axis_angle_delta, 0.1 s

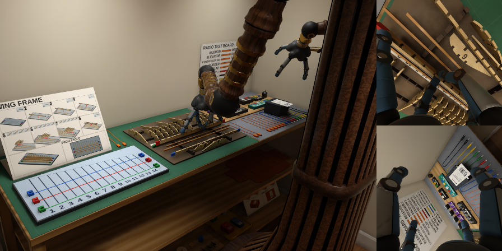R 485 -592 1092, 49 -41 -77, 12 90 -41, 195, tips 0 -110 179, 109 0 179, 0 109 179, -109 0 179. L 590 -17 812, 0 0 -100, -100 0 0, 0, tips 0 10 178, 138 0 164, 0 -9 178, -138 0 164. Base. Camera -478 1077 1483, 67 -62 -40, -66 -75 5

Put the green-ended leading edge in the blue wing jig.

right position: 0.0 0.0 0.0; thumb: 0.0 0.0 0.0; index: 0.0 0.0 0.0; middle: 0.0 0.0 0.0; ring: 0.0 0.0 0.0
left position: -0.9 -0.1 2.5; rotation: 0.76 0.65 0.08 0.1; thumb: 0.0 -3.0 -2.3; index: -0.7 0.0 0.5; middle: 0.0 4.1 -3.6; ring: 0.7 0.0 0.5
base: 0.0 0.0 0.0
